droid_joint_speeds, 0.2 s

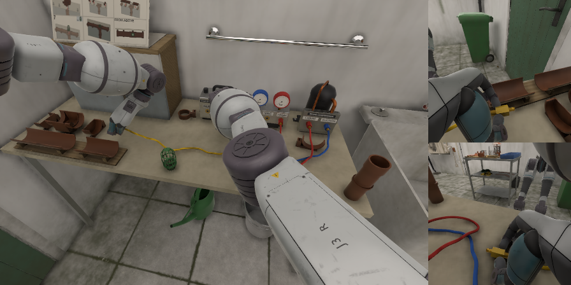R joints 103 -23 -119 4 -84 114 27, 799 27 0, 16 -49 -86, -98 -20 -7, 8, tips 24 37 133, 27 76 135, 8 54 93. L joints 128 43 -131 69 -82 103 32, 720 559 79, 6 52 -85, 100 1 7, 5, tips 23 -39 133, 27 -72 133, 9 -56 79. Torso joints 417. Base. Head 16 43. Camera 222 22 594, 70 19 -69, 27 -96 0

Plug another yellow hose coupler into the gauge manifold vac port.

[0.01, 0.01, 0.00, 0.02, 0.00, 0.00, 0.01, 1.00, 0.005, 0.053, -0.022, 0.009, -0.049, -0.030, 0.000, 0.000, -0.016, 0.00, 0.00, 0.00, 0.00, 0.00, 0.00, 0.00, 1.00, 0.000, 0.000, 0.000, 0.000, 0.000, 0.000, 0.000, 0.000, 0.000, 0.000, 0.000, 0.000, 0.00, 0.00, 0.00]
